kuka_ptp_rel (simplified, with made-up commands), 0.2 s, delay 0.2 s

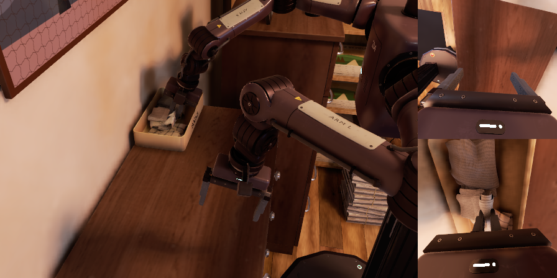R joints 99 13 -121 64 -54 3 55, 681 -102 48, 36 0 -93, -93 -1 -36, 11. L joints 130 83 -123 123 -84 0 40, 416 360 141, 21 0 -98, 98 1 21, 110. Torso joints 825. Base. Camera 332 947 766, 17 -78 -60, -98 -21 0

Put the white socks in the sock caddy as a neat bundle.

R: PTP_REL {A1 -0.05, A2 -0.11, A3 -0.02, A4 -0.17, A5 0.00, A6 0.07, A7 -0.04}
R: GRIP(51.4)
L: PTP_REL {A1 -0.04, A2 -0.04, A3 -0.03, A4 -0.11, A5 0.06, A6 0.01, A7 -0.07}
